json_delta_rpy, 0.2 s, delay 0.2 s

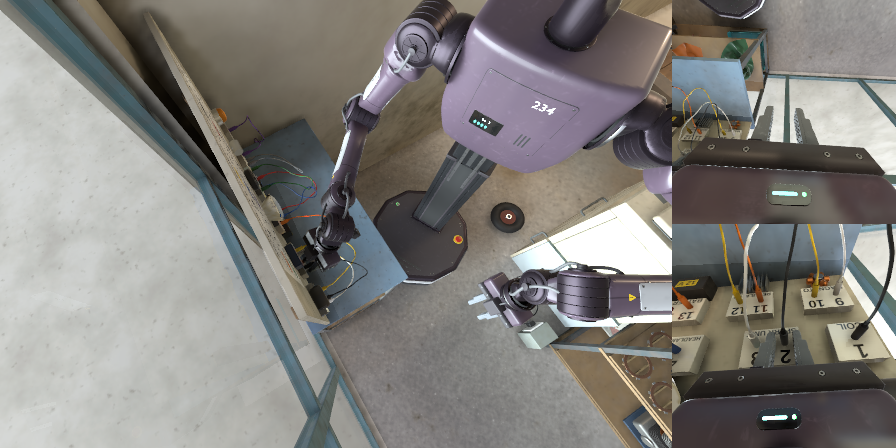R 543 -239 215, 44 -21 -87, 44 90 0, 24. L 406 198 284, 26 -14 -96, 48 88 0, 30. Base. Camera 632 -44 1125, -24 -21 -95, -56 83 -4

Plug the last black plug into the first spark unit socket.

{"right": {"position": {"x": -6.9, "y": 2.9, "z": 8.1}}, "left": {"position": {"x": 0.8, "y": -0.2, "z": -0.3}}}
